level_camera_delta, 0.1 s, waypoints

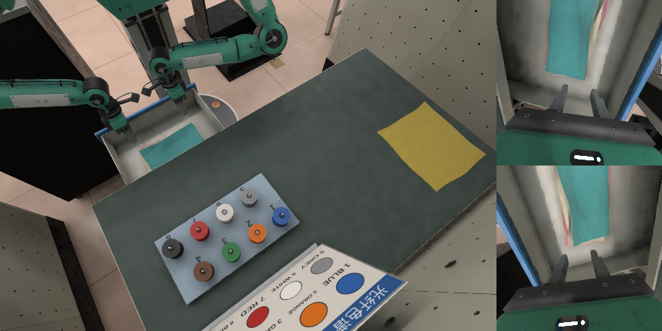R -454 815 506, 11 98 -14, 55 -17 -82, 45. L -277 815 629, 9 99 -14, -55 17 81, 45. Base. Camera 1610, -2 91 42, 100 2 0

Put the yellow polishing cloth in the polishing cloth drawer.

R511439493506500505503 L511439492507500504504 B501500500
